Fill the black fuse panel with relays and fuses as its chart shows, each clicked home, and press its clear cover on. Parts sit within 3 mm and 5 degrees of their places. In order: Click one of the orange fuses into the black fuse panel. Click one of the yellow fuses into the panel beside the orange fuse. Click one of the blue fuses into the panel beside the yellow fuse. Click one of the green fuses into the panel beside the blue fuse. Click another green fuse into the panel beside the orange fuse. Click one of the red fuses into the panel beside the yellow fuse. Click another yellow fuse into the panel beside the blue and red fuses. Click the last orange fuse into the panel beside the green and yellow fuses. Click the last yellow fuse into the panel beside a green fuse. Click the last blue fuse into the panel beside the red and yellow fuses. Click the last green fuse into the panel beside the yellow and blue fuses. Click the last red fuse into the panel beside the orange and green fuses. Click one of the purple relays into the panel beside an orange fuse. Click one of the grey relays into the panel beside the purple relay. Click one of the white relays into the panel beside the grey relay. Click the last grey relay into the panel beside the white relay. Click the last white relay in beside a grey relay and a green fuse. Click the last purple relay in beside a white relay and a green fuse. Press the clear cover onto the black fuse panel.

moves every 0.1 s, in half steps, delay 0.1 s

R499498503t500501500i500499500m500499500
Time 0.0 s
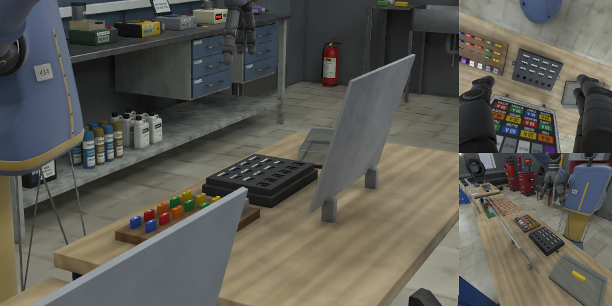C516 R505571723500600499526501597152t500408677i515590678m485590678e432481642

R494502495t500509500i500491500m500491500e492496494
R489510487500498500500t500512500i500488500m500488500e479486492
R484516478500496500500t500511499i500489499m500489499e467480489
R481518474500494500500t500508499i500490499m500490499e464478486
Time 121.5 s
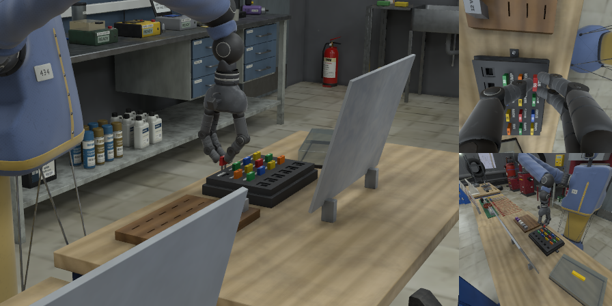C516 R498632709496600500413497550005t500485676i515513678m485512678e439507626

R502512508
R499508504
R499504504
hold
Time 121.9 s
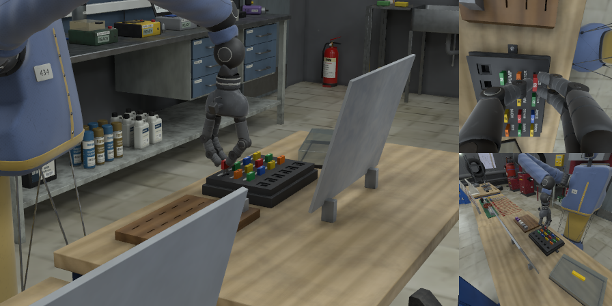C516 R498635710496600501413497550005t500485676i515513678m485512678e441509627

R499500503
hold
hold
hold
hold
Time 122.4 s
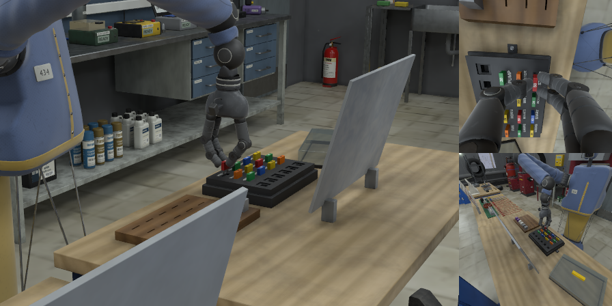C516 R498636710497600501413497550005t500485676i515513678m485512678e442509627

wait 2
R499500503502500499500
R499504503502498499500
R499506503
R499506503
R499506503
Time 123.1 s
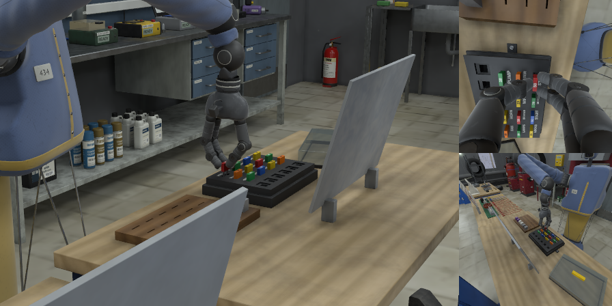C516 R498637710497600502413496549005t500485676i515513678m485512678e442510627

R497504503
R497502503
R499502503
hold
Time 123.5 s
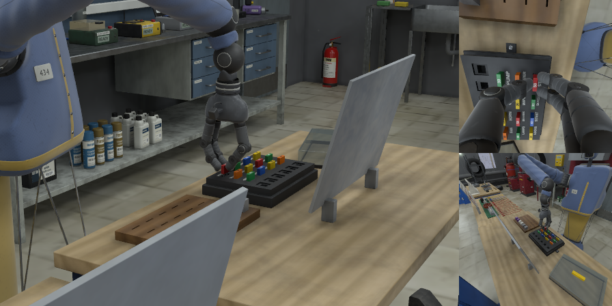C516 R498638710497600502413496549005t500485676i515513678m485512678e442511627

hold
hold
R499502503t500512495i500490496m500490496
R499506503t500522490i500483493m500483493
R499512503t500528485i500478490m500478490
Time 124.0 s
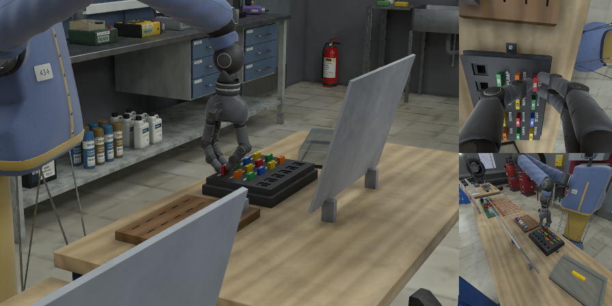C516 R498639710497600502413496549004t500486676i515512678m485512678e442511627

R499516503
R498514501i500478490m500478490
R498516501t500526486
hold
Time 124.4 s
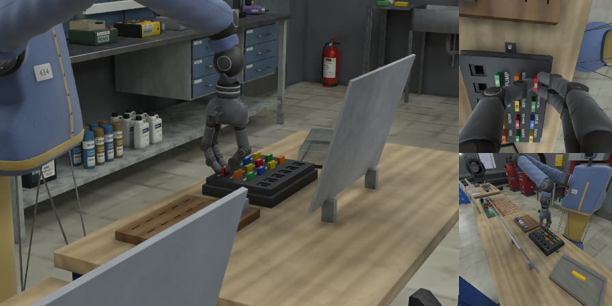C516 R498640710497600502413497549002t500487675i515512678m485512678e443513626

hold
R499500503e497496497
R497494503
hold
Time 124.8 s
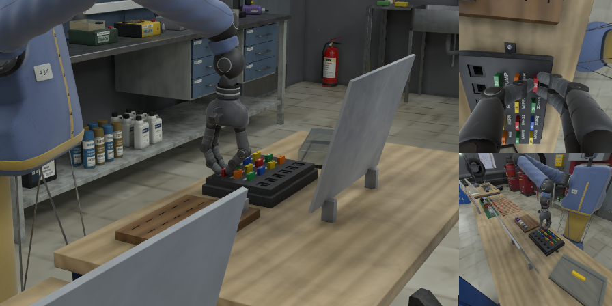C516 R498641710497600502413496549002t500487675i515512678m485512678e443513627

R499494503499500498500
hold
hold
Rt500514494i500488496m500488496
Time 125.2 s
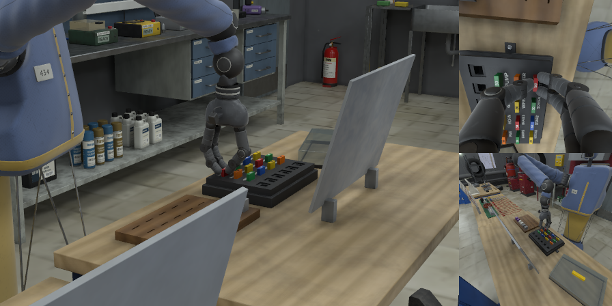C516 R498641710497600502413497549002t500487675i515512678m485512678e443512627

R499496503t500501500i500499500m500499500
Rt500499500i500501500m500501500
Rt500498499i500503499m500503499
Ri500502499m500502499
hold
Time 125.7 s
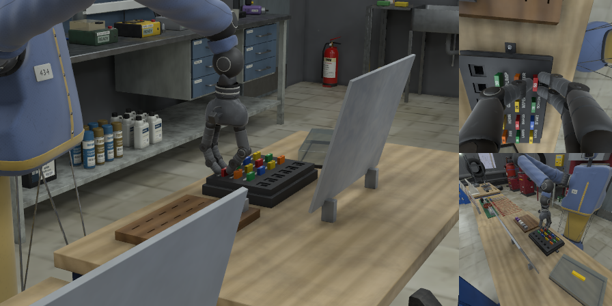C516 R498641710497600502413497549007t500484676i515514678m485514678e443512627

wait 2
R497496503
hold
R497492503
R497484503
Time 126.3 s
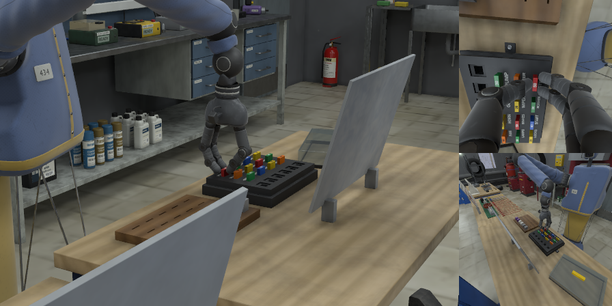C516 R498641710498600502413497549009t500483675i515515677m485515677e443512627

R497476503
R497470503
R498476501t500499501i500501501m500501501
R500488500
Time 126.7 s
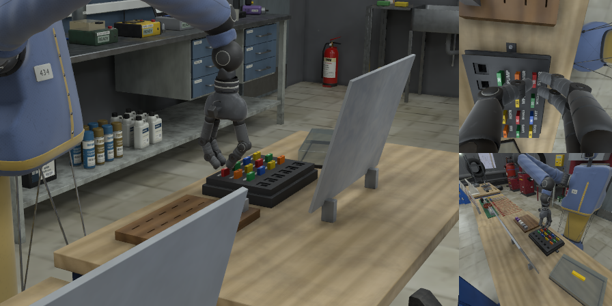C516 R498636711498600502413497549009t500484675i515515677m485515677e441510626

R501496502t500498501i500501500m500501500
Ri500501500m500501500
hold
R496496495t500492500i500508500m500509500
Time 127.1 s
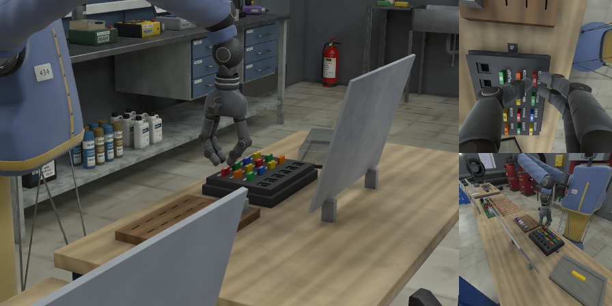C516 R498635710497600502413497549012t500482676i515516678m485516678e441509626

R493494479t500489500i500511500m500511500
R492494454
R487494426t500495500m500505500e453504452
R484496404e439504440
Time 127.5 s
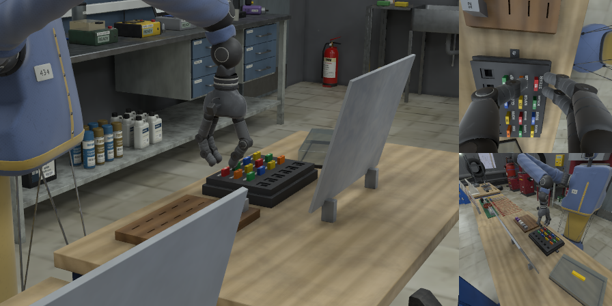C516 R497634705498600502413497549031t500472676i515526678m485526678e437509622

R482496392i500501500e431510434
R483498386e429516435
R481498382497500499500e426514440
R482498384e427514443
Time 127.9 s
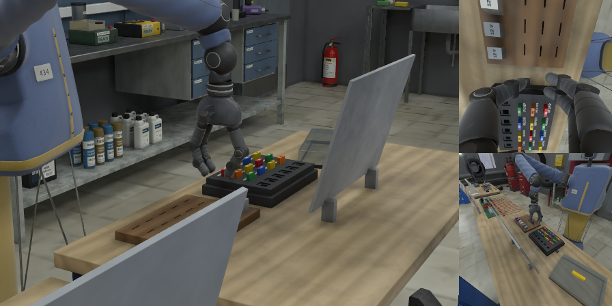C516 R494634682498600502413497549035t500471676i515528678m485528678e422511608

R480496385496502499500e429516449
R480496385496502499500e430518453
R482496384495502497500e429518455
R482498384e432520459
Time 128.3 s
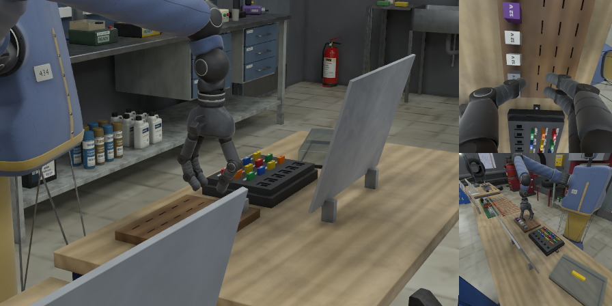C516 R490634656498600501413498550035t500471676i515528678m485528678e405514597

R479502383e438524463
R484510398e451524471
R490526428
R494534460
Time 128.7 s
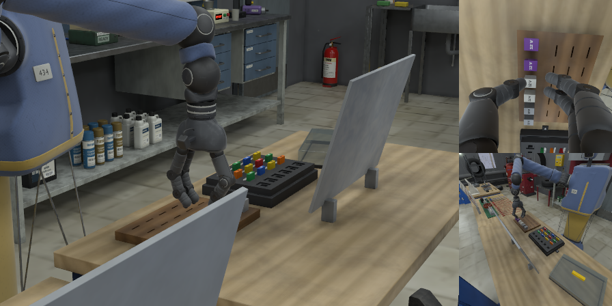C516 R486636631499600501413499550035t500471676i515528678m485528678e391518588

R498530486
R498520501
R499512504
R499506503
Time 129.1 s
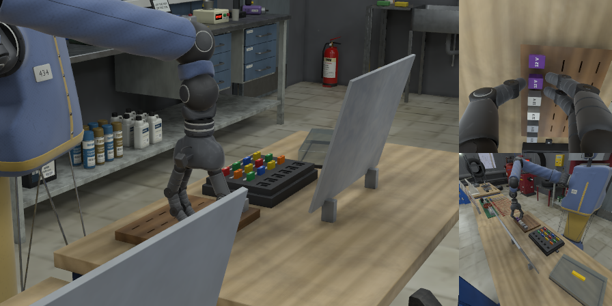C516 R485643625499600500413499550035t500471676i515528678m485528678e390522587

R499504503
hold
hold
hold
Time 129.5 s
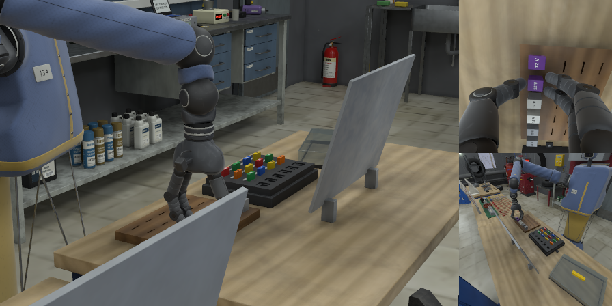C516 R485644625499600500413499550035t500471676i515528678m485528678e390523586

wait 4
R499496504
hold
hold
hold
Rt500505500i500495500m500495500
hold
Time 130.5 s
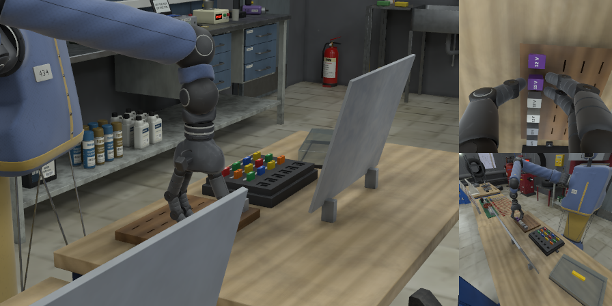C516 R485644625499600500413499550035t500471676i515528678m485528678e391523586

Rt500505500i500495500m500495500
Rt500499500i500495500m500499500
Rt500502499i500498499m500498499
Rt500505499i500497499m500496499
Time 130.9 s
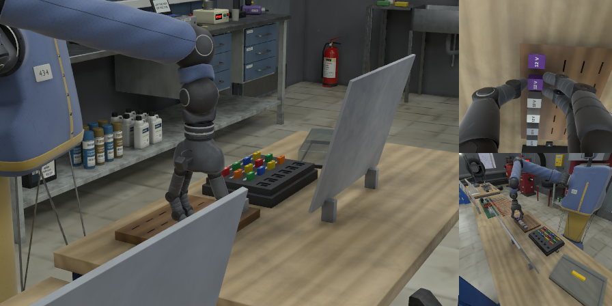C516 R485644625499600500413499550027t500474677i515523678m485524678e390523586

Rt500507498m500496499
Rt500507498i500496499m500496499
R499488503m500495499
R499474503
R503452510e498478507
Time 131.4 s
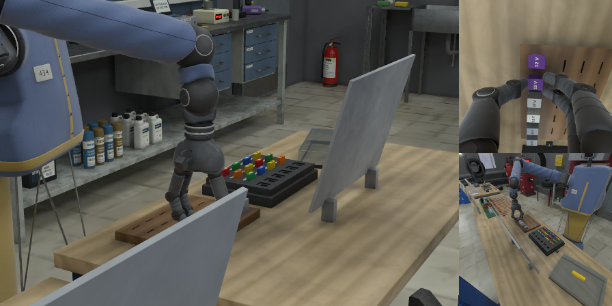C516 R485643625499600500413499550026t500475676i515523678m485523678e390523587

R509428520e502464514
R523428547e524462524
R540454580e558470536
R555480602e584476547
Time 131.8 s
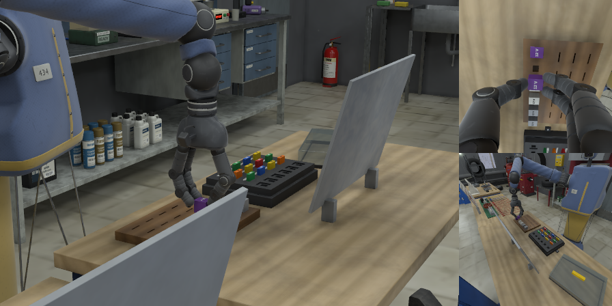C516 R488631630500600500413500550026t500475676i515523678m485523678e392516590

R560492609e592482553
R558496610e590488553
R556496610e587494554
R556496610502500499500e586496559
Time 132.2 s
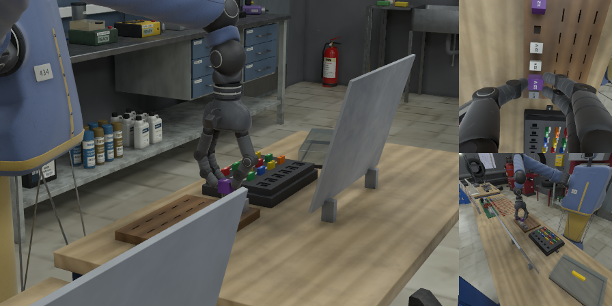C516 R501629652499600499414499550026t500475676i515523678m485523678e411510602

R557496608e585498563
R557496608e582500566
R558496610502500499500e579502569
R556498610e578506574
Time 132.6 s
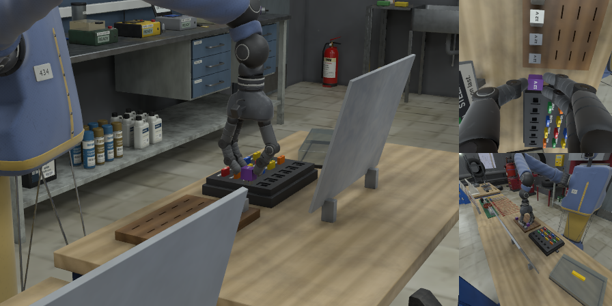C516 R514629676498600499414499550026t500475676i515523678m485523678e430508616

R558498610e577508576
R558496610502500499500e574508579
R557496608e571510584
R557496608e568512588
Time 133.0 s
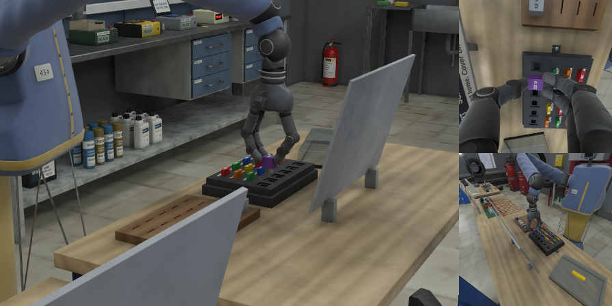C516 R527629700498600500414498550026t500475676i515523678m485523678e447508634

R556498610e565514593
R554500604e558516591
R549502596
R539508576
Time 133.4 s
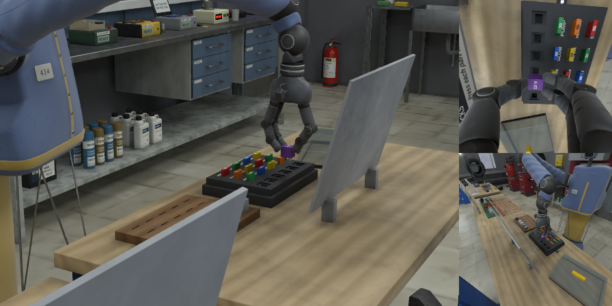C516 R540629723497600500414498550026t500475676i515523678m485523678e461510655

R525514551
R514516529
R506514513
R502510506
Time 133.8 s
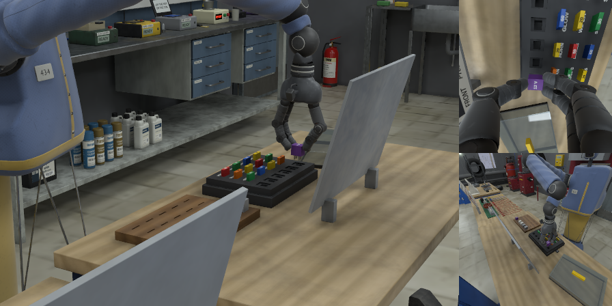C516 R546632735498600500414498550026t500475676i515523678m485523678e467514666

R499506504
R497502505
R499500503
hold
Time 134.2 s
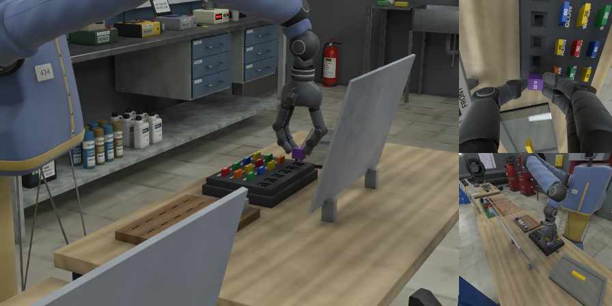C516 R546634736498600500414498550026t500475676i515523678m485523678e468515666

R499498503
hold
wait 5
R499500503500498500500
R497504503502498499500
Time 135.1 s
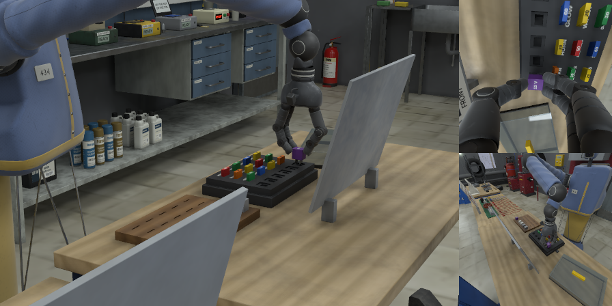C516 R547634736498600500414498550026t500475676i515523678m485523678e468515666

R497504503
R499504503
R499504503
R499504503
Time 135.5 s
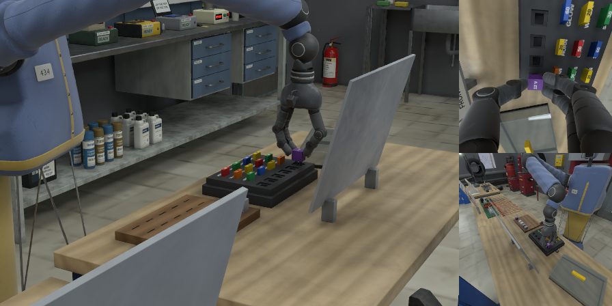C516 R546636736498600501413498549026t500475676i515523678m485523678e468516665

R499504503
hold
hold
hold
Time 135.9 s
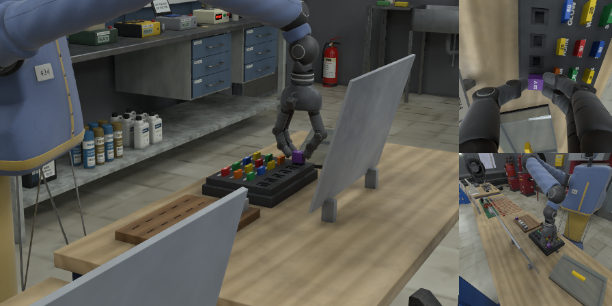C516 R546637736498600501413498549025t500475676i515523678m485523678e468517665

R499500503
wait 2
R499502503t500508498i500493498m500493498
R499506503t500517494i500486495m500486495
R498512501t500527489i500479492m500478492
R498516501t500528487i500478491m500477491
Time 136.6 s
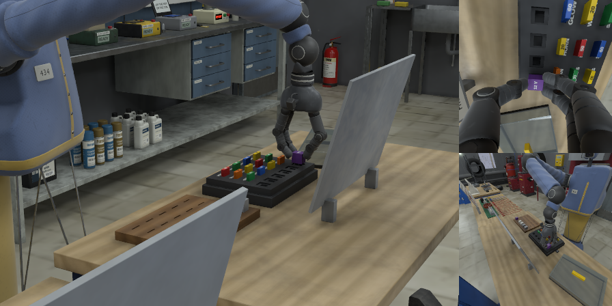C516 R547638736498600501413498549024t500476676i515522678m485523678e469517665

R497516503t500528487i500477491
R497516503m500477491
Rt500527488
hold
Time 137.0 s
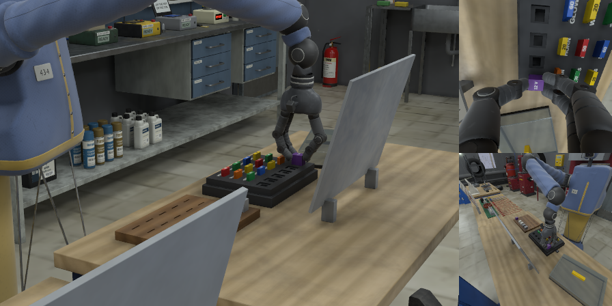C516 R546639736499600501413498549023t500477675i515522677m485523678e469519665

R498500501
R496494501
R497494503
hold
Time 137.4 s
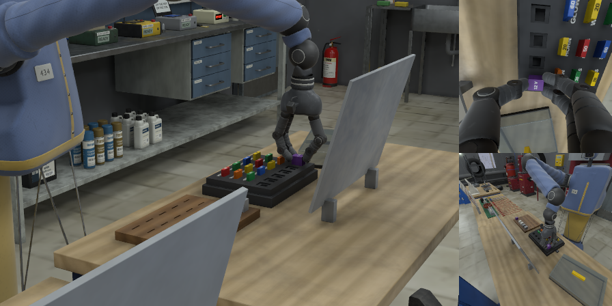C516 R547640736498600501413498549023t500477676i515522677m485523678e469519665

hold
Rt500514495i500488496m500488496
Rt500501500i500499500m500499500
Rt500499500i500501500m500501500
R498496501t500498500i500503500m500503500
Rt500498499i500503499m500503499e502498508
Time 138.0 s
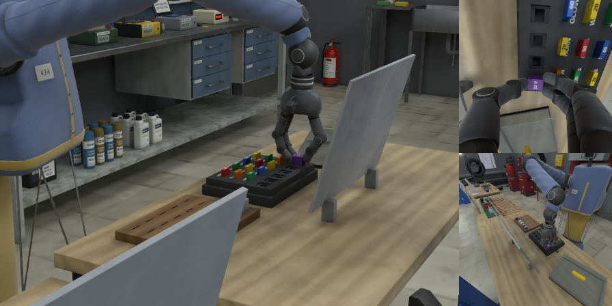C516 R546639736499600501413498549027t500474676i515524678m485524678e469519665

Ri500502500m500502500
hold
Rt500499500i500502500m500501500
R501498502t500498501m500501500
hold
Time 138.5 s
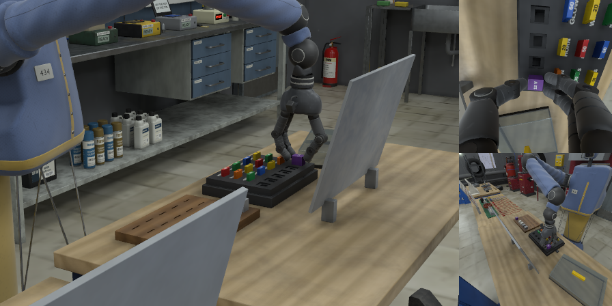C516 R546639736498600501413498549031t500473676i515526678m485527678e469517665

R498488501
R496472499m500501500
R485466480
R468472447
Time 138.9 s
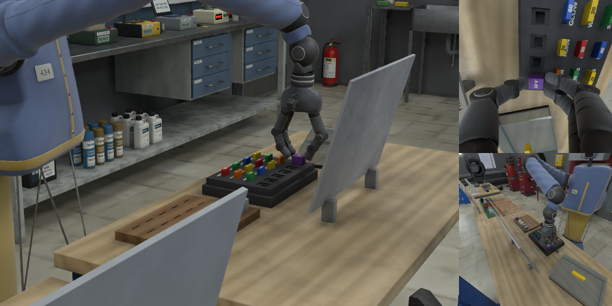C516 R546637735498600502413498549034t500471676i515528677m485527678e468516665

R455482418
R446490402t500499500e451490413
R439496395e447492412
R439498395498500501500e443494413
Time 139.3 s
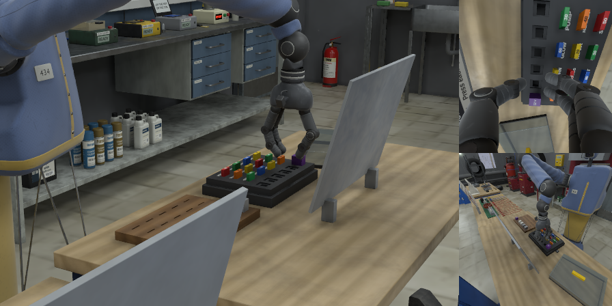C516 R538633719499600502413498549034t500471676i515528677m485528678e459512649

R442498397e440498416
R442498397e437500419
R442496397498500501500e433500423
R439496395e432502425
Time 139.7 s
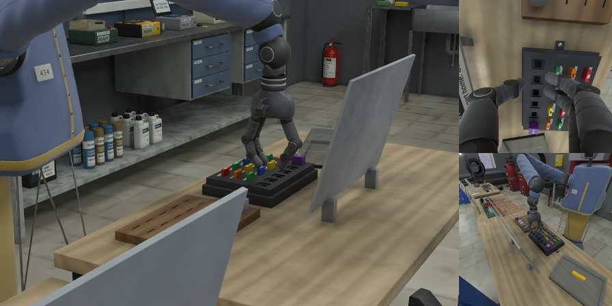C516 R525633696499600501413499549035t500470677i515528677m485528678e444511629

R439500395496500501500e430506426
R442502397e429510430
R451516413498502501500e439516442
R467534441
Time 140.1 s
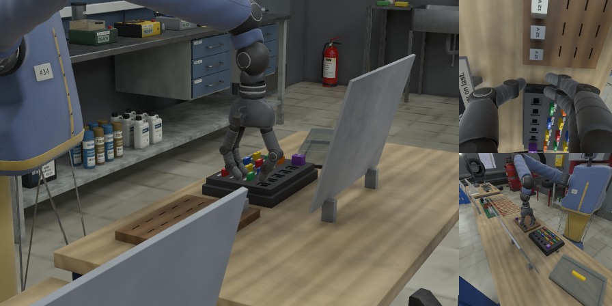C516 R514633675500600500413500549035t500470677i515528677m485528678e428511612

R482542470
R493534492
R496522501
R499514503
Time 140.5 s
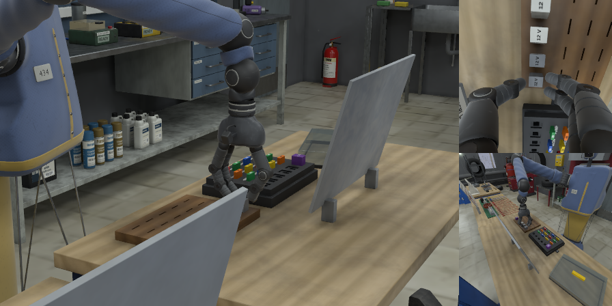C516 R508641663499600500413500550035t500470677i515528677m485528678e423516607

R499508503
R499502503
R499500503
hold
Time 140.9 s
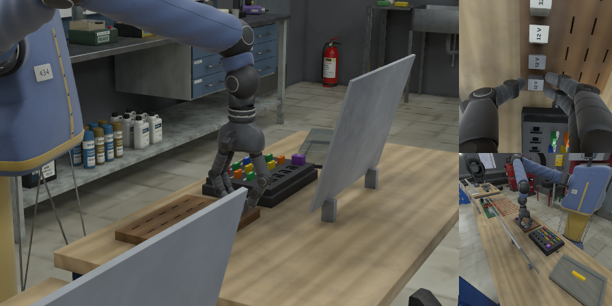C516 R507644663499600499413500550035t500470677i515528677m485528678e424517606

hold
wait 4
Rt500505500i500496500m500495500
hold
Rt500505500
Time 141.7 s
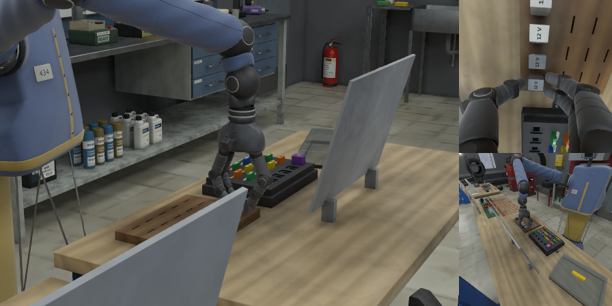C516 R507644663499600499413500550033t500471676i515527677m485527678e424518606

Rt500505500i500496500m500495500
Rt500499500m500501500
Rt500502499i500499500m500499499
Rt500505498i500498499m500496498
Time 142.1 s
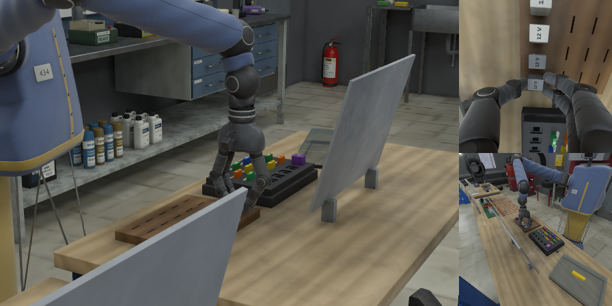C516 R507644663499600499413500550028t500474677i515524678m485524678e424518606

Rt500506498m500496499
R499488503t500505499m500497500
R497472503t500504499
R500448506e492474507
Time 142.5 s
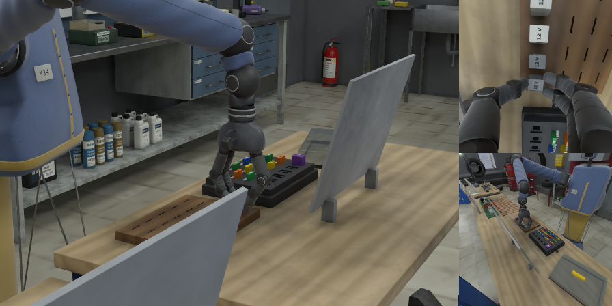C516 R507643663499600499413500550026t500476676i515524678m485524678e424517606

R505422515m500496499e492460515
R520422542e514462531
R540448580i500497499e550476553
R554476605t500505498e577488572
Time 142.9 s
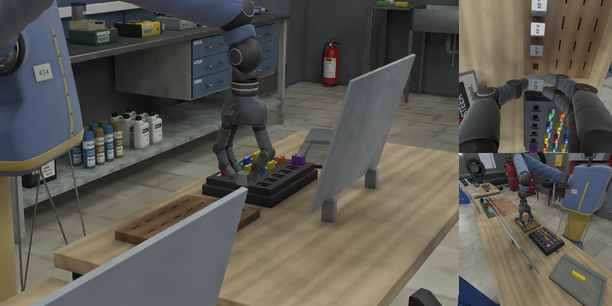C516 R510629669500600500413500550026t500476676i515524678m485524678e423509610

R559490613501500502500m500495498e583498576
R559496612i500496499e580504580
R557496612t500505499e577506583
R554496611503498501500e573510584
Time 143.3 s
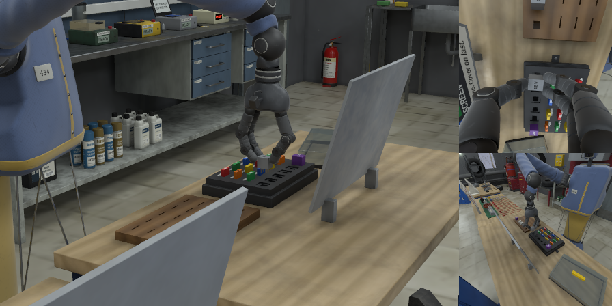C516 R524627693498600499414499550026t500476676i515524678m485524678e440507627

R557496612e572512588
R555500608e566514588
R552506603e561518586
R539512582
